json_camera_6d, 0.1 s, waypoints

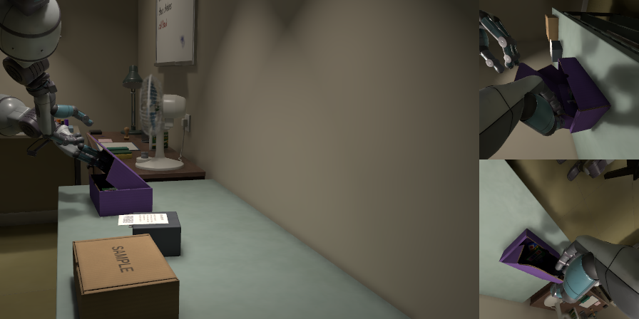R -466 -87 1315, 59 23 77, -57 80 19, 35, tips 21 30 153, 30 86 155, 6 86 154. L -465 10 1497, 72 46 52, -53 -11 84, 0, tips 20 -47 153, 30 -64 153, 5 -68 154. Base. Camera 416, 4 -98 -18
{"right": {"position": [-0.466, -0.087, 1.315], "rotation": [0.570, 0.555, -0.606, -0.569, 0.799, 0.195], "gripper": 0.035, "thumb": [0.021, 0.030, 0.153], "index": [0.030, 0.086, 0.155], "middle": [0.006, 0.086, 0.154]}, "left": {"position": [-0.465, 0.010, 1.497], "rotation": [-0.442, 0.882, -0.166, -0.535, -0.110, 0.838], "gripper": 0.000, "thumb": [0.020, -0.047, 0.153], "index": [0.030, -0.064, 0.153], "middle": [0.005, -0.068, 0.154]}, "base": [0.000, 0.000, 0.000]}

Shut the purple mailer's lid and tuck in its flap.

{"right": {"position": [-0.467, -0.087, 1.323], "rotation": [0.619, 0.492, -0.612, -0.537, 0.834, 0.127], "gripper": 0.034, "thumb": [0.021, 0.030, 0.153], "index": [0.030, 0.086, 0.155], "middle": [0.006, 0.087, 0.155]}, "left": {"position": [-0.465, 0.011, 1.499], "rotation": [-0.437, 0.882, -0.176, -0.542, -0.102, 0.834], "gripper": 0.000, "thumb": [0.023, -0.063, 0.146], "index": [0.029, -0.058, 0.150], "middle": [0.007, -0.060, 0.151]}, "base": [0.000, 0.000, 0.000]}
